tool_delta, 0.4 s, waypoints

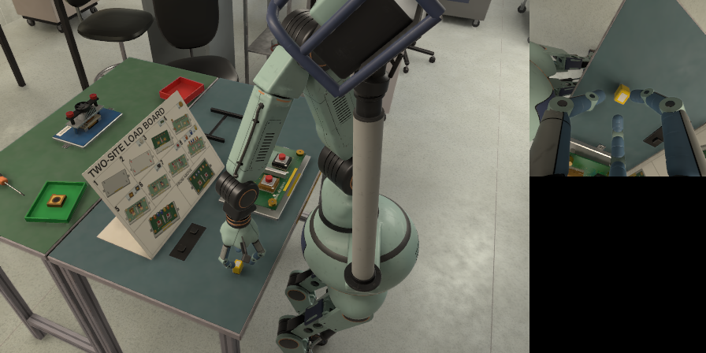R -57 920 673, 0 100 1, -95 0 30, 42, tips 0 -29 147, 25 14 147, -25 15 146. Base. Camera 987, 0 68 73, 100 -1 0

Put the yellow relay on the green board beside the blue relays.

R500499534500500500500t500500500i500500500m500500500 B500500500
